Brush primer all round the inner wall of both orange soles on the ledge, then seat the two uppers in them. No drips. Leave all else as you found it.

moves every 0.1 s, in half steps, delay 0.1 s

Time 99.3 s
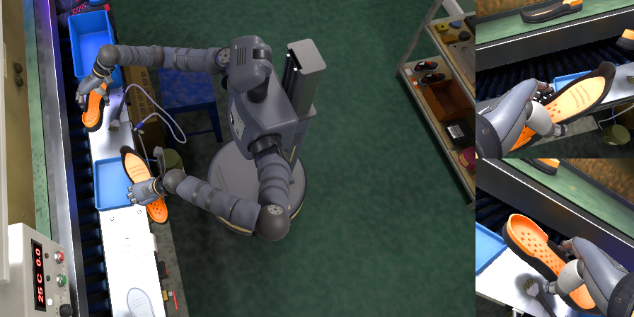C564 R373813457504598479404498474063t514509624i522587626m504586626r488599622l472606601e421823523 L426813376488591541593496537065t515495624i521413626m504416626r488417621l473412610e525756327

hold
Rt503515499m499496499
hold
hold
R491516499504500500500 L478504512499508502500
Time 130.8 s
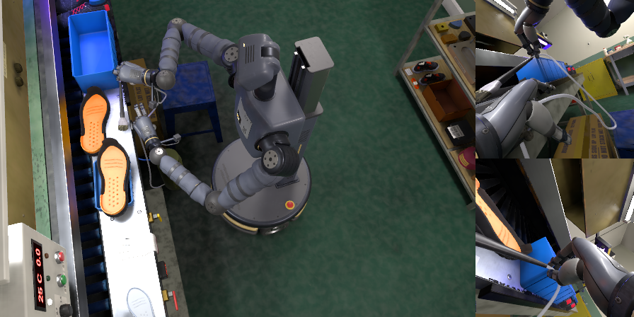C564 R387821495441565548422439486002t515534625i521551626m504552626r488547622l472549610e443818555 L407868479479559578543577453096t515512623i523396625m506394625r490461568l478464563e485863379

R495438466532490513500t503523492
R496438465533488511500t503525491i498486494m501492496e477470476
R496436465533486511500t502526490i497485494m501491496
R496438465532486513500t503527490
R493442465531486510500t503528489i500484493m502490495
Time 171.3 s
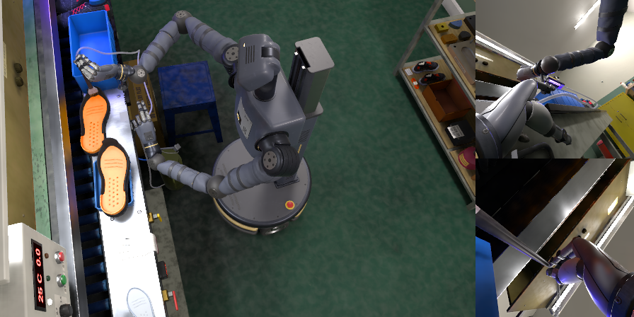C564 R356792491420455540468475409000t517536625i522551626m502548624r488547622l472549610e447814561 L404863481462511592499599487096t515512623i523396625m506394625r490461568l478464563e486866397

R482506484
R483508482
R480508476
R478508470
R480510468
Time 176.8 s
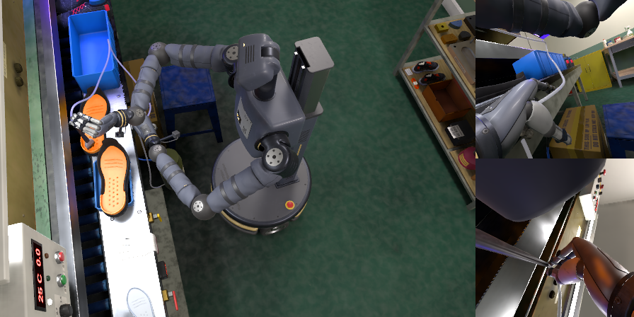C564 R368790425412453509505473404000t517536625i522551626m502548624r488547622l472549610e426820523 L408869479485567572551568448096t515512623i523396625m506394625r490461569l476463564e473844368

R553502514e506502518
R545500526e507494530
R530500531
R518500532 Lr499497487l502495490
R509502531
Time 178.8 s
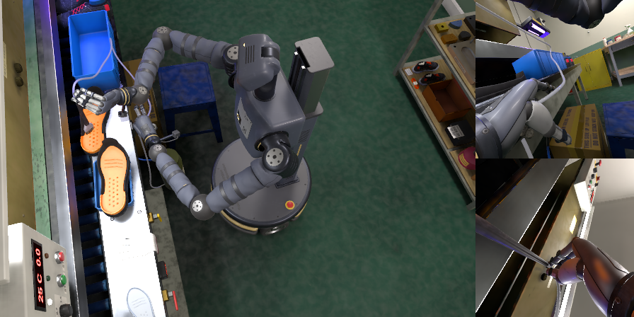C564 R370773439412453509505473404000t517536625i522551626m502548624r488547622l472549610e429810535 L408869478485568572551567447096t515512623i523396625m506394625r490461568l476464561e473844368

hold
hold
hold
hold
L499504502502504489500r498496489l503494493
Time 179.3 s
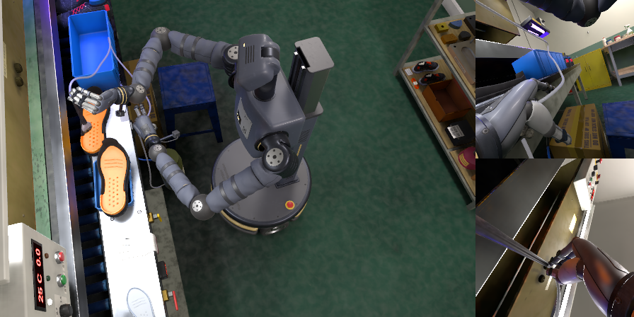C564 R369771438412453509505473404000t517536625i522551626m502548624r488547622l472549610e428810535 L408869478485568571551567446096t515512623i523396625m506394625r490460568l476464561e473844368

hold
hold
hold
Ll503494494
hold
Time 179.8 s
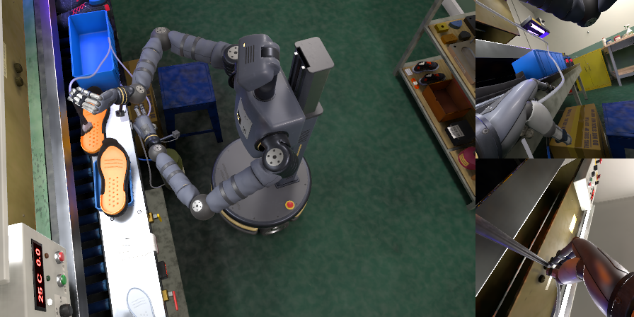C564 R369771438412453509505473404000t517536625i522551626m502548624r488547622l472549610e428810535 L408869478485568572551567446096t515512623i523396625m506394625r490460568l476464561e473844368

hold
hold
hold
hold
hold
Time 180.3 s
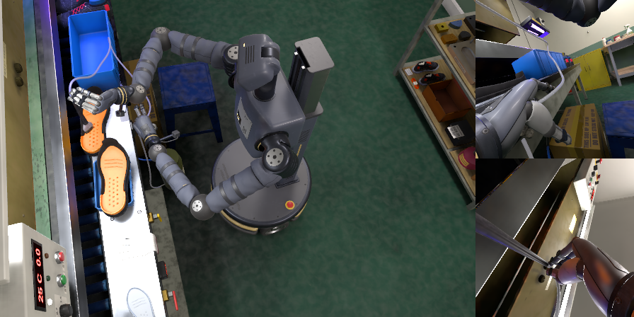C564 R369771438412453509505473404000t517536625i522551626m502548624r488547622l472549610e428810535 L408869478485568571551567446096t515512623i523396625m506394625r490460568l476464561e473843368

hold
Ll503493494
Ll503493495
hold
hold
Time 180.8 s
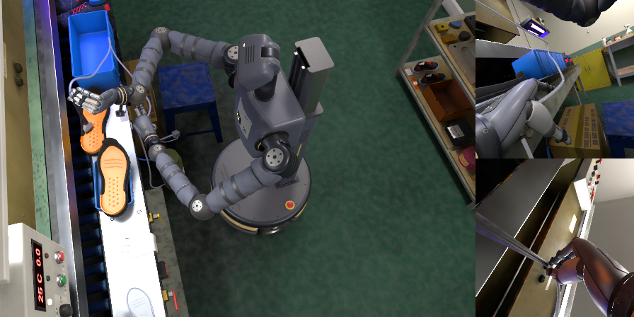C564 R369771438412453509505473404000t517536625i522551626m502548624r488547622l472549610e428810535 L408869478485568571551567446096t515512623i523396625m506394625r490460568l477463562e473843368

hold
hold
hold
hold
hold
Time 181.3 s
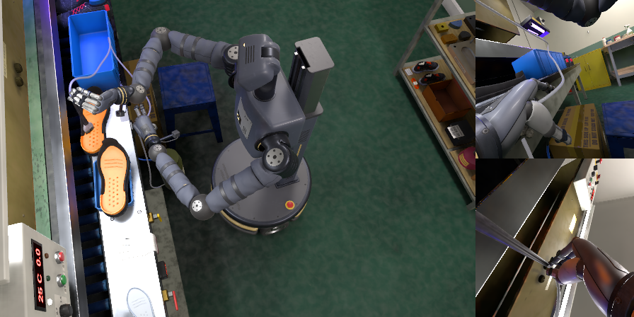C564 R369771438412453509505473404000t517536625i522551626m502548624r488547622l472549610e428810535 L408869478486569571552567446096t515512623i523396625m506394625r490460568l477464562e473843367

hold
hold
hold
hold
hold
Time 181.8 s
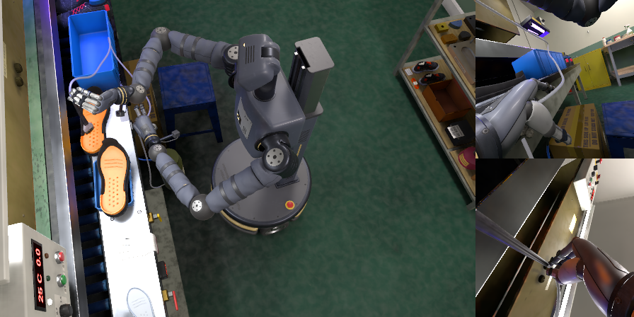C564 R369771438412453509505473404000t517536625i522551626m502548624r488547622l472549610e428810535 L408869478486569571552567446096t515512623i523396625m506394625r490460568l477464562e473843367

hold
Ll502493495
hold
hold
hold
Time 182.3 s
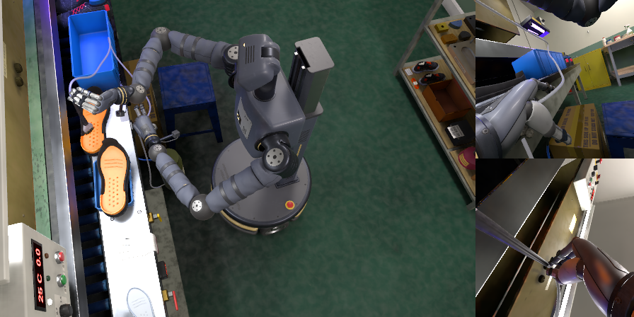C564 R369771438412453509505473404000t517536625i522551626m502548624r488547622l472549610e428810535 L408869478486569571552567446096t515512623i523396625m506394625r490460568l477463562e473843367

hold
hold
hold
hold
hold
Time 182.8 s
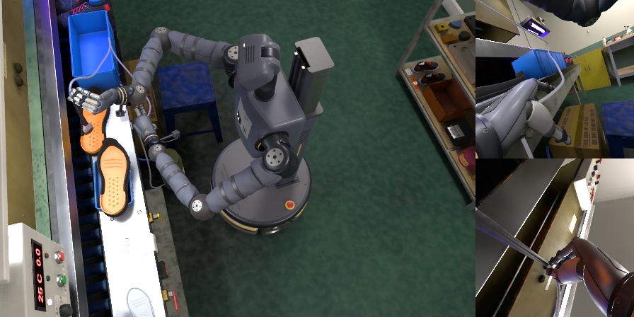C564 R369771438412453509505473404000t517536625i522551626m502548624r488547622l472549610e428810535 L408869478486569571552567446096t515512623i523396625m506394625r490460568l477463562e473843367

hold
hold
hold
hold
hold
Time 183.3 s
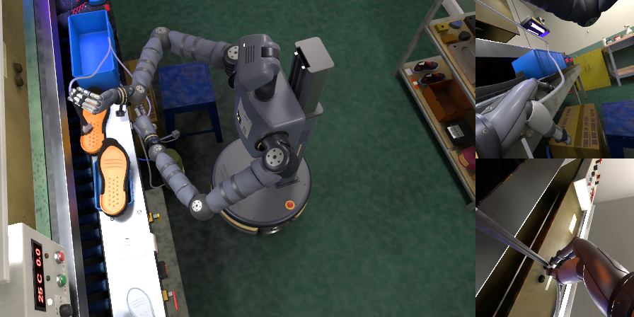C564 R369771438412453509505473404000t517536625i522551626m502548624r488547622l472549610e428810535 L408869478486569571552567446096t515512623i523396625m506394625r490460568l477463562e473843367

hold
hold
hold
hold
hold
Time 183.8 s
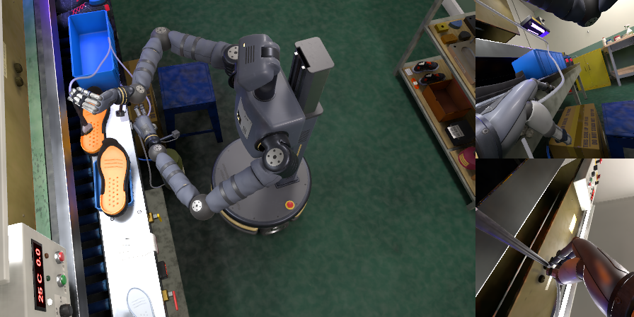C564 R369771438412453509505473404000t517536625i522551626m502548624r488547622l472549610e428810535 L408869478486569571552567446096t515512623i523396625m506394625r490460568l477463562e473843367

hold
hold
hold
Lr499497488
hold
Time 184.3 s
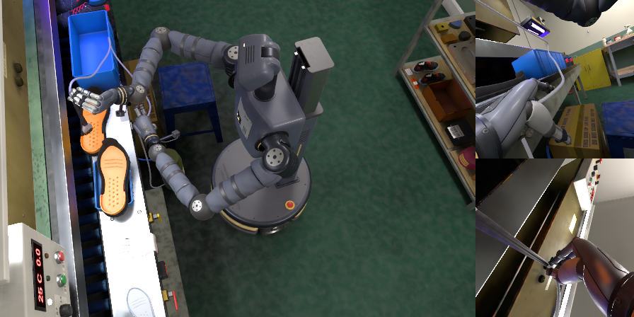C564 R369771438412453509505473404000t517536625i522551626m502548624r488547622l472549610e428810535 L408869478486569571552567446096t515512623i523396625m506394625r490460568l477463562e473843367

hold
hold
hold
hold
hold
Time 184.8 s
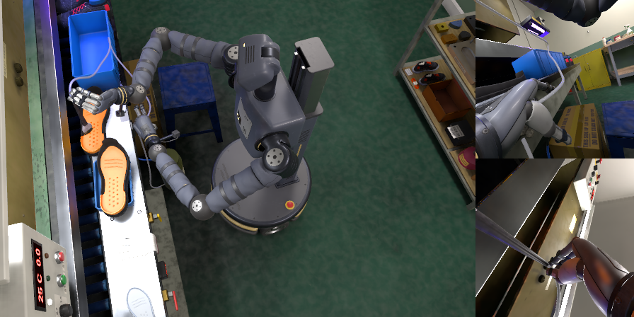C564 R369771438412453509505473404000t517536625i522551626m502548624r488547622l472549610e428810535 L408869478486569571552567446096t515512623i523396625m506394625r490460568l477463562e473843367

hold
hold
hold
hold
hold
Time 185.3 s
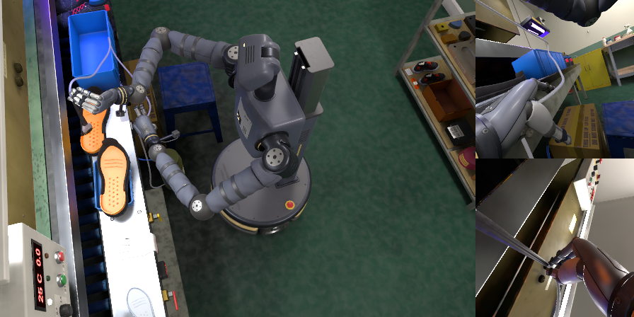C564 R369771438412453509505473404000t517536625i522551626m502548624r488547622l472549610e428810535 L408869478486569571552567446096t515512623i523396625m506394625r490460568l477463562e473843367

hold
hold
hold
hold
hold
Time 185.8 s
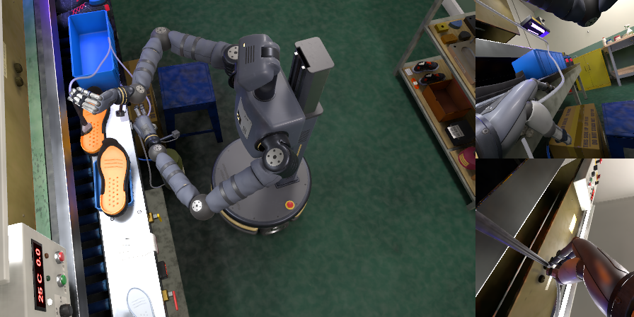C564 R369771438412453509505473404000t517536625i522551626m502548624r488547622l472549610e428810535 L408869478486569571552567446096t515512623i523396625m506394625r490460568l477463562e473843367

hold
hold
hold
hold
hold
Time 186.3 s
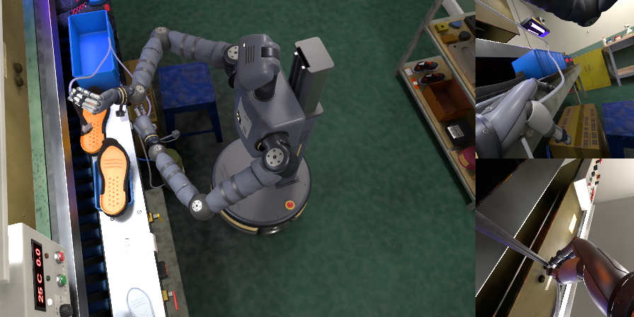C564 R369771438412453509505473404000t517536625i522551626m502548624r488547622l472549610e428810535 L408869478486569571552567446096t515512623i523396625m506394625r490460568l477463562e473843367

hold
hold
hold
hold
Lr498497488
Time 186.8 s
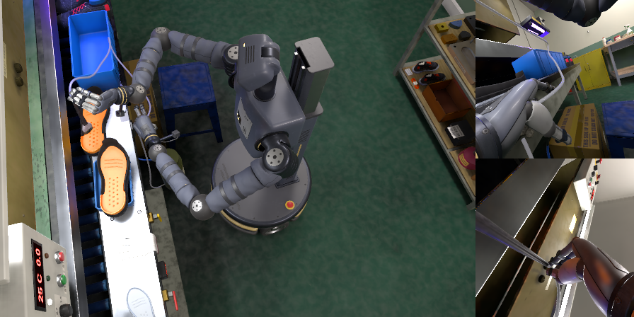C564 R369771438412453509505473404000t517536625i522551626m502548624r488547622l472549610e428810535 L408869478486569571552567446096t515512623i523396625m506394625r490460568l477463562e473843367

hold
hold
hold
hold
hold
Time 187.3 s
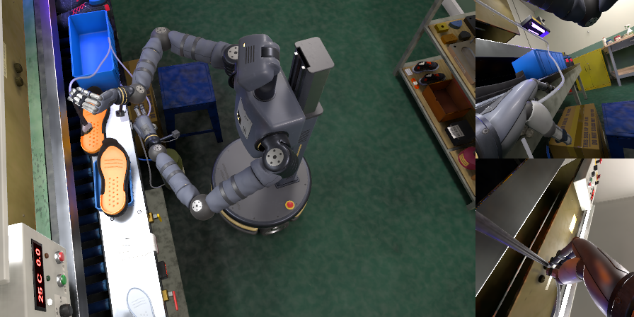C564 R369771438412453509505473404000t517536625i522551626m502548624r488547622l472549610e428810535 L408869478486568572552567446096t515512623i523396625m506394625r490460568l477463562e473843367

hold
hold
hold
hold
hold
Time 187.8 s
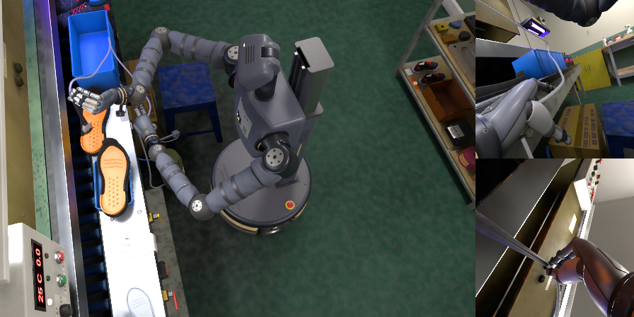C564 R369771438412453509505473404000t517536625i522551626m502548624r488547622l472549610e428810535 L408869478486568572552567446096t515512623i523396625m506394625r490460568l477463562e473843367

Lr499497488
hold
hold
hold
hold
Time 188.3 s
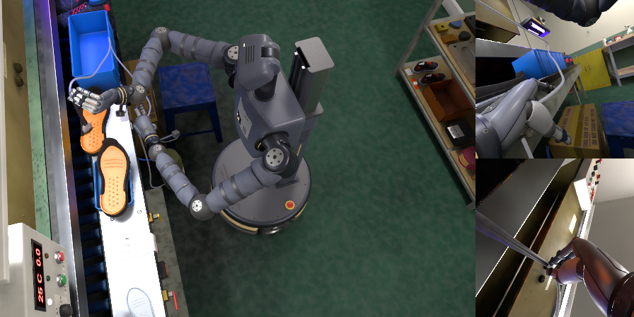C564 R369771438412453509505473404000t517536625i522551626m502548624r488547622l472549610e428810535 L408869478486569571552567446096t515512623i523396625m506394625r490460568l477463562e473843367

hold
hold
hold
hold
hold
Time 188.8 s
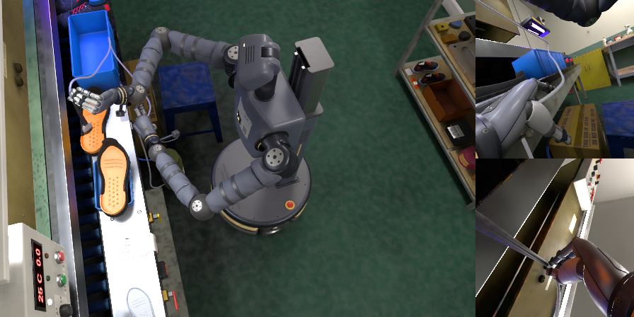C564 R369771438412453509505473404000t517536625i522551626m502548624r488547622l472549610e428810535 L408869478486568571552567446096t515512623i523396625m506394625r490460568l477463562e473843367

hold
hold
hold
hold
hold
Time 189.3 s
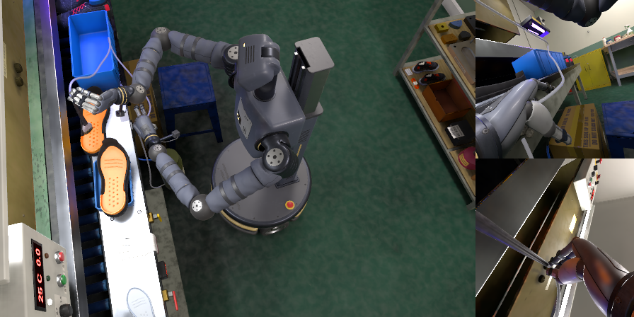C564 R369771438412453509505473404000t517536625i522551626m502548624r488547622l472549610e428810535 L408869478486568571552567446096t515512623i523396625m506394625r490460568l477463562e473843367

hold
R494512522500508500500e506498513
R489526548502518501500e511504523
R487536570504528500500e516512531
R484544579504532500500e518514532
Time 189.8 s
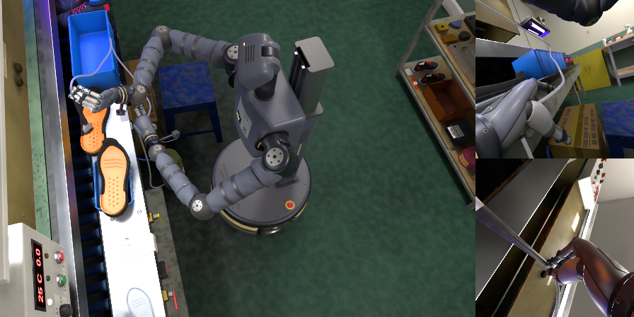C564 R368775445414452516496474404000t517536625i522551626m502548624r488547622l472549610e431811539 L408869478486568571552567447096t515512623i523396625m506394625r490460568l477463562e473843368

R482546586502534501500e519514533
R485548585503534499500e519512530
R494544578503532499500
R506542567502526501500
R521534546502516501500
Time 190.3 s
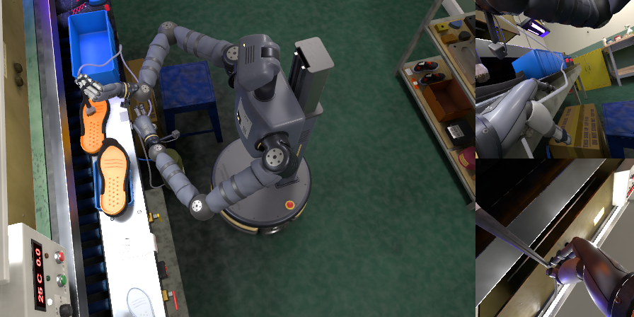C564 R366786466421452538470476408000t517536625i522551626m502547624r488547622l472549610e435814546 L408869478486569571552567446096t515512623i523396625m506394625r490460568l477463562e473843367

R534528526 Lr498497488
R535520512
R527514510
R512508515
R500504519
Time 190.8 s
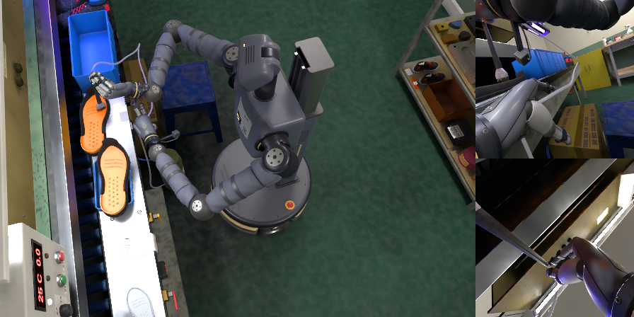C564 R375793474424451543463477410000t517536625i522551626m502547624r488547622l472549610e440817553 L408869478486568572552567447096t515512623i523396625m506394625r490460568l477463562e473843367

R494502522
R492502524
R493502526
R490502527
R489500526
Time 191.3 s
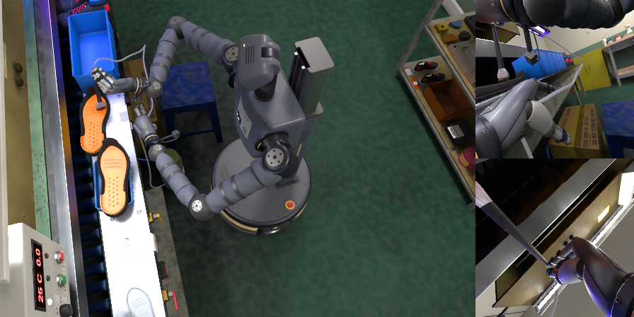C564 R374793480425451544463476410000t517536625i522551626m502547624r488547622l472549610e443816557 L408869478486568572552567447096t515512623i523396625m506394625r490460568l477463562e473843367

R488500523e512488515
R486500522e510486511
R486498522
R488498519
R489500514 Lr499497487
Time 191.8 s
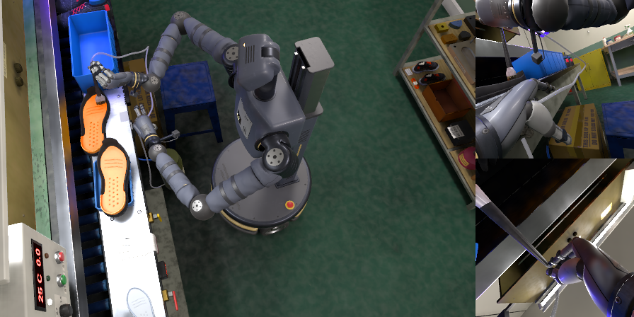C564 R371793486425451544463476410000t517536625i522551626m502547624r488547622l472549610e447814561 L408869478486568572552567447096t515512623i523396625m506394625r490460568l477463562e473843368

R483500520
R477498526
R475498525
R475500522
R465500523
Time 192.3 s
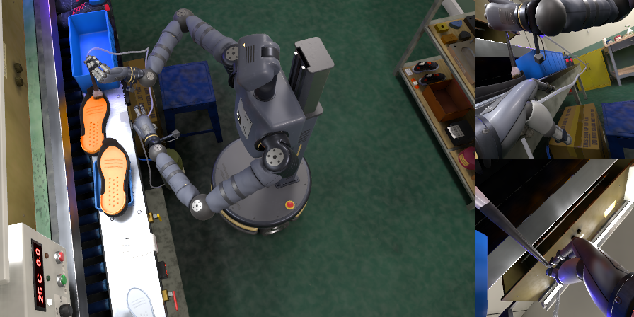C564 R367792492425451544463476410000t517536625i522551626m502547624r488547622l472549610e449813563 L408869478486568571552567447096t515512623i523396625m506394625r490460568l477463562e473843367

R459498521
R473488509
R495478497 Lr498496488
R502476497
R501480503
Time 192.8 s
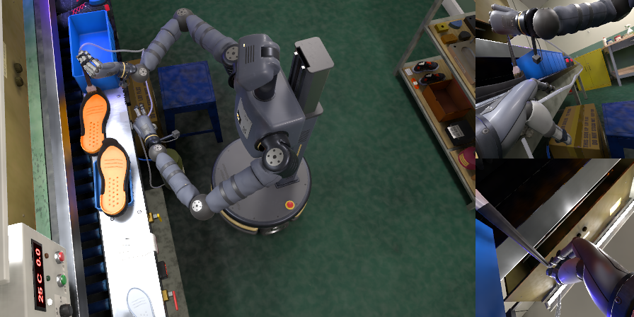C564 R360789495425451544463476410000t517536625i522551626m502547624r488547622l472549610e449812563 L408869478486568571552567447096t515512623i523396625m506394625r490460568l477463562e473843368

R498488503
R494498501
R495512497
R498522496
R498518499
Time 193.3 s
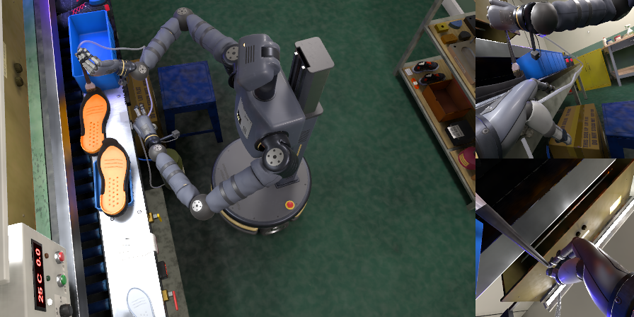C564 R360787495425451544463476410000t517536625i522551626m502547624r488547622l472549610e449812563 L408869478486568572552567447096t515512623i523396625m506394625r490460568l477463562e473843368

hold
hold
Lr498496489
hold
R496506502
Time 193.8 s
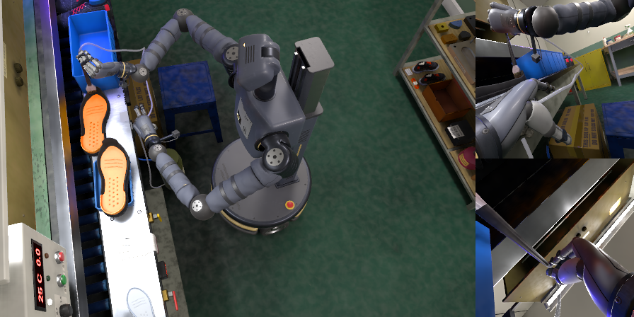C564 R360789495425451544463476410000t517536625i522551626m502547624r488547622l472549610e449812563 L408869478486568572552567447096t515512623i523396625m506394625r490460568l477463562e473843367

R491514506
R484520507
R479512499 Ll502494494
R475504487
R474502474e475502475
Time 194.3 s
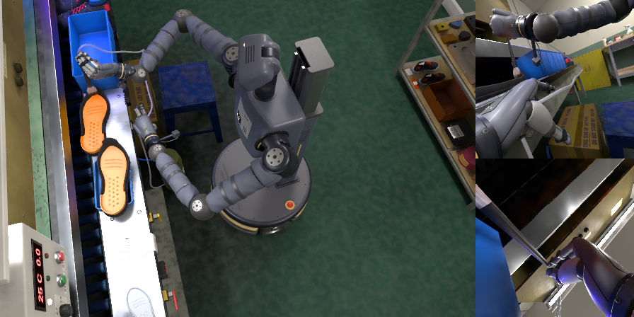C564 R357792495425451544463476410000t517536625i522551626m502547624r488547622l472549610e447814561 L408869478486568571552567447096t515512623i523396625m506394625r490460568l477463562e473843367

R475502468e471498470
R478504470
R481504474
R485506479
R489506479
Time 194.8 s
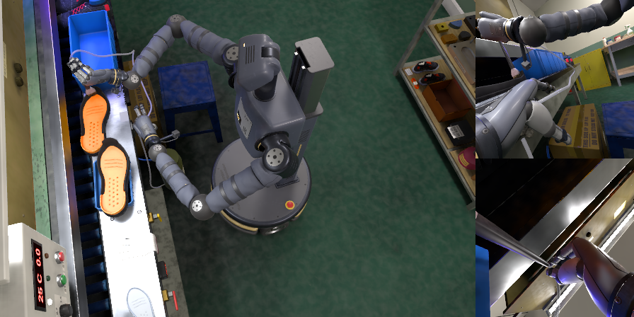C564 R351792487425451544463476410000t517536625i522551626m502547624r488547622l472549610e441814554 L408869478486568572552567447096t515512623i523396625m506394625r490460568l477463562e473843368

R489506477
R490506475 Lr499496488
R493506477
R495506481 Ll502493495
R496504476
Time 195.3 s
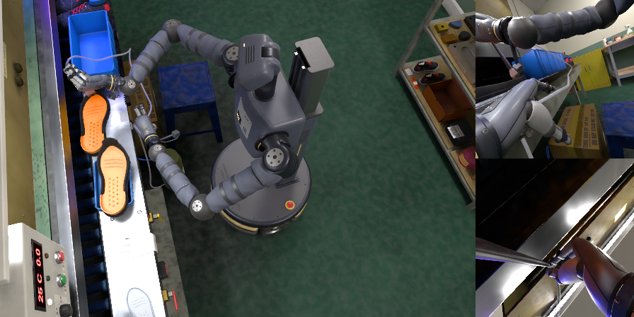C564 R350792481425451544463476410000t517536625i522551626m502548624r488547622l472549610e438815550 L408869478486568572552567447096t515512623i523396625m506394625r490460568l477463562e473843368

R495504474
R498502473
R500500474
R500500469
R500500469
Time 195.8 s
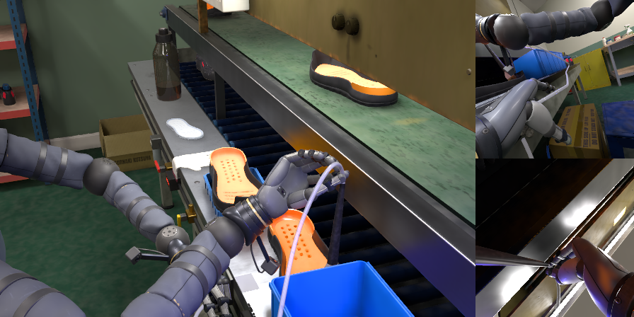C524 R537598447577451460533476592000t517536625i522551626m502548624r488547622l472549610e456622373 L478674439517569429446567551096t515512623i523396625m506394625r490460568l477463562e409648547

R497500529 Lr498496488
R493500522
R482500509e502494501
R468496500
R456492494
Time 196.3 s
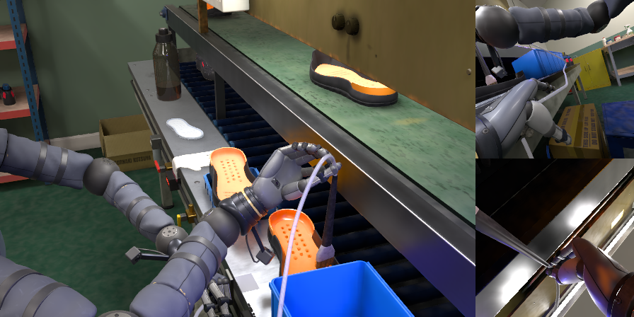C524 R534597453577451460533477592000t517536625i522551626m502548624r488547622l472549610e457622376 L478674439517569429446567551096t515512623i523396625m506394625r490460568l477463562e409648547

R453482502
R466460518500496500500
R479448541500490500500
R481456567500484500500e519478532
R478468582499480502500
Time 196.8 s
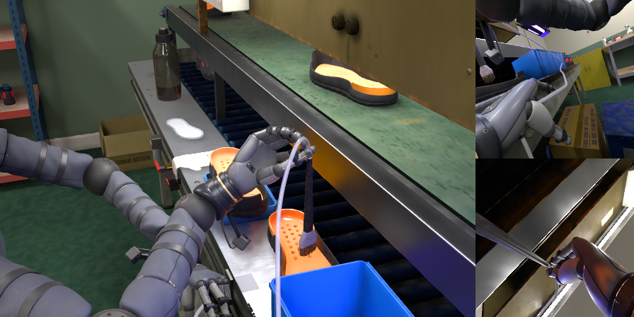C524 R523588459579451464528476593000t517536625i522551626m502547624r488547622l472549610e459618377 L478674439517569429446567551096t515512623i523396625m506394625r490460568l477463562e409648547

R477472586497480501500
R479476580498480499500 Ll502494494
R484480566500482500500
R490484546500488500500e509486526
R497492522498494499500
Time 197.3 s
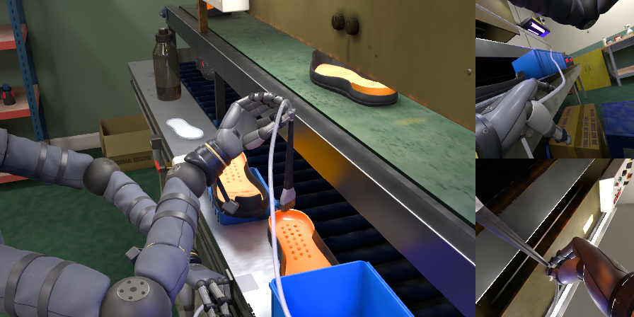C524 R518582479584451478512477597000t517536625i522551626m502547624r488547622l472549610e463617387 L478674439517568429446567551096t515512623i523396625m506394625r490460568l477463562e409648547

hold
hold
hold
hold
hold
